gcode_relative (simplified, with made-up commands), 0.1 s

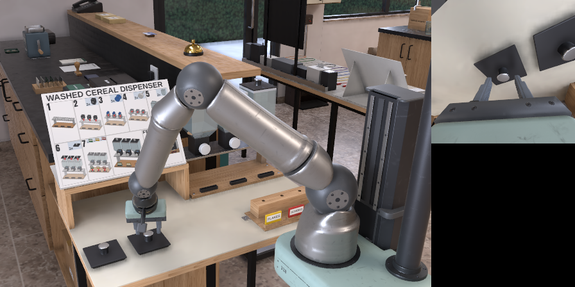R 339 -425 53, -16 -40 -90, 93 -37 0, 50. Base. Camera 719 710 809, -44 -82 -38, -88 47 0

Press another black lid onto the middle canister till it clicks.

G91 G1 X-0.5 Y-1.8 Z-6.4 A0.3 B0.0 C0.0 S50.4
